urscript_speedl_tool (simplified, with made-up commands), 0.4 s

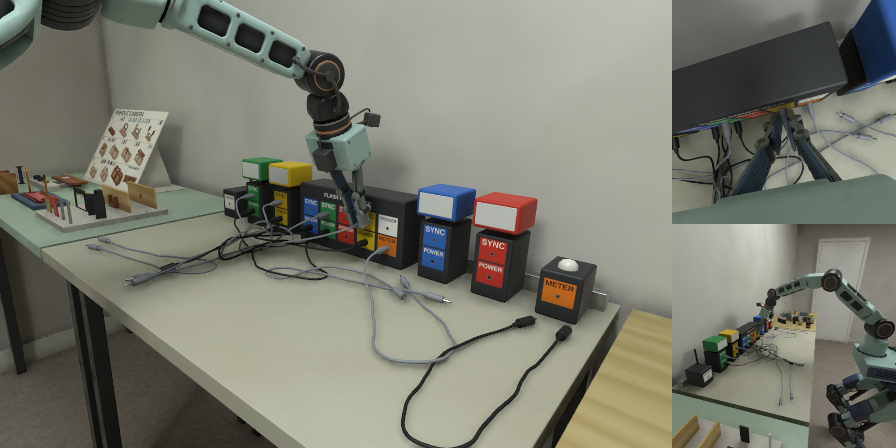R 46 216 818, 27 92 30, 74 0 -67, 11. Base. Camera 312, 0 27 96, 100 -2 0

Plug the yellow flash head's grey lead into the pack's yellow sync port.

speedl(in_tool([-0.013, 0.003, -0.004, 0.00, 0.00, 0.00]), a=5)
rq_move(255)
set_base([0.000, 0.000, 0.000])
